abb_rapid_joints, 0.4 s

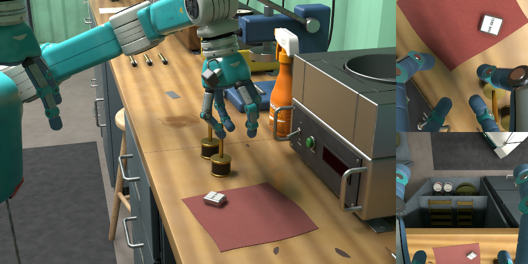R joints 136 39 -83 67 127 -107 -28, 455 -65 1086, 0 0 -100, 0 100 0, 126, tips 0 -73 123, 72 0 123, 0 72 123, -72 0 123. L joints 116 45 -80 50 -81 96 -89, 644 231 999, 23 1 -97, -48 -87 -12, 42, tips 0 30 123, 45 0 123, 0 -25 123, -20 0 123. Torso joints 249. Camera 1034 -528 1345, -48 79 -38, 85 52 -1
T_ROB_R: MoveAbsJ [135.9,38.7,-83.1,66.6,127.3,-106.7,-28.5], vmax, fine, tool0;
T_ROB_R: g_MoveTo 126.1;
T_ROB_R: Set_thumb [0.0,-72.5,123.2];
T_ROB_R: Set_index [72.4,0.0,123.3];
T_ROB_R: Set_middle [0.0,72.4,123.3];
T_ROB_R: Set_ring [-72.4,0.0,123.3];
T_ROB_L: MoveAbsJ [116.3,45.4,-79.5,50.4,-80.8,95.5,-89.3], vmax, fine, tool0;
T_ROB_L: g_MoveTo 41.5;
T_ROB_L: Set_thumb [0.0,29.9,123.1];
T_ROB_L: Set_index [44.9,0.0,123.1];
T_ROB_L: Set_middle [0.0,-25.0,123.0];
T_ROB_L: Set_ring [-20.1,0.0,122.9];
Set_torso [249.5];

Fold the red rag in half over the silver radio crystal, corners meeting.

T_ROB_L: MoveAbsJ [111.2,37.3,-79.9,34.2,-83.3,87.9,-106.0], vmax, fine, tool0;
T_ROB_L: g_MoveTo 41.9;
T_ROB_L: Set_thumb [0.0,30.2,123.5];
T_ROB_L: Set_index [45.0,0.0,122.7];
T_ROB_L: Set_middle [0.0,-25.1,122.9];
T_ROB_L: Set_ring [-20.2,0.0,122.8];
